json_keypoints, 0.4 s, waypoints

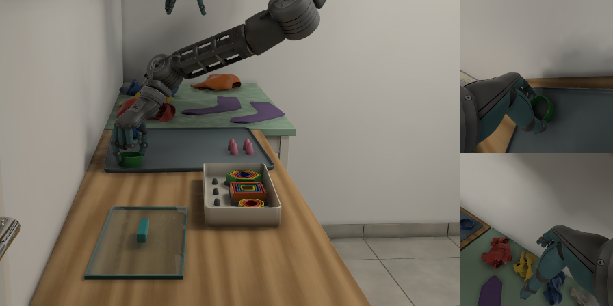R 432 -299 349, 1 1 -100, 100 0 1, 96, tips 15 -12 123, 21 106 124, 4 106 125, -13 107 122. L 592 355 32, 0 0 -100, -74 -67 0, 36, tips 15 -12 124, 15 -83 125, 6 -44 73, -10 -40 65. Base. Camera 508 1805 447, -11 -96 -27, -99 11 2
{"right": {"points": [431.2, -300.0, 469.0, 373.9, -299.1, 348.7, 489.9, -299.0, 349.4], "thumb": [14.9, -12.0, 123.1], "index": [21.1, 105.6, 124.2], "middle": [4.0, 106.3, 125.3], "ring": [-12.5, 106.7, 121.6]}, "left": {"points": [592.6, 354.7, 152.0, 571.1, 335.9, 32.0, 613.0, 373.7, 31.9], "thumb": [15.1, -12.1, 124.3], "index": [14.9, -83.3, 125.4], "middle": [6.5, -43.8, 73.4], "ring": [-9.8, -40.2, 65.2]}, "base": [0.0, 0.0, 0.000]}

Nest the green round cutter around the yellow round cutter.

{"right": {"points": [431.9, -299.0, 469.3, 374.0, -299.0, 349.3, 490.0, -298.9, 349.3]}, "left": {"points": [586.4, 362.1, 183.3, 572.3, 349.4, 63.2, 601.0, 375.8, 63.4], "thumb": [16.1, -32.8, 121.2], "index": [16.9, -62.9, 123.2], "middle": [6.5, -43.8, 69.3], "ring": [-9.8, -40.2, 61.0]}, "base": [0.0, -0.2, 0.000]}
